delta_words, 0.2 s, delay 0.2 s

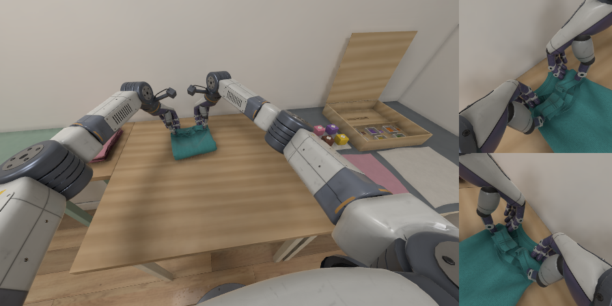R -127 447 613, -6 96 -26, -63 17 76, 25, tips 15 27 124, 21 67 125, 4 67 125, -12 67 121, -27 69 109. L -238 446 575, 21 96 -17, -2 -17 -99, 24, tips 15 -27 124, 21 -67 125, 4 -66 125, -13 -67 122, -27 -69 109. Base. Head -18 46. Camera 494, 0 72 69, 100 0 0

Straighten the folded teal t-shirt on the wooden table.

R right 1 up 16 near 2 tipaway 4 tipleft 2 open 5t500497500i500502500m500502500r500503500l500503500 L right 1 up 15 near 2 tipaway 4 tipleft 1 open 5t500502500i500498500m500497500r500497500l500497500 B500500500 E501500
